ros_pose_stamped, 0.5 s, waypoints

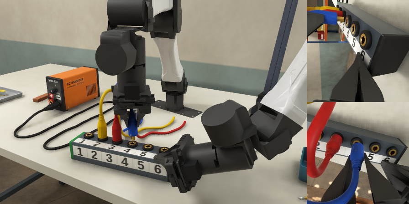R 421 -159 911, 1 1 -100, -70 71 0, 21. L 428 -76 856, 30 -88 -37, -10 35 -93, 0. Camera 850 261 1179, -72 -60 -34, -64 77 0
right_pose: {position: {x: 0.4207, y: -0.1591, z: 0.9105}, orientation: {x: -0.380, y: 0.925, z: 0.003, w: 0.007}}
right_gripper: {position: 0.0207}
left_pose: {position: {x: 0.4277, y: -0.0761, z: 0.8560}, orientation: {x: -0.126, y: 0.817, z: -0.554, w: 0.095}}
left_gripper: {position: 0.0000}

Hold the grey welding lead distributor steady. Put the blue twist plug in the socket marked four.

right_pose: {position: {x: 0.4235, y: -0.1594, z: 0.9065}, orientation: {x: -0.380, y: 0.925, z: 0.003, w: 0.006}}
right_gripper: {position: 0.0112}
left_pose: {position: {x: 0.4281, y: -0.0753, z: 0.8553}, orientation: {x: -0.128, y: 0.819, z: -0.551, w: 0.092}}
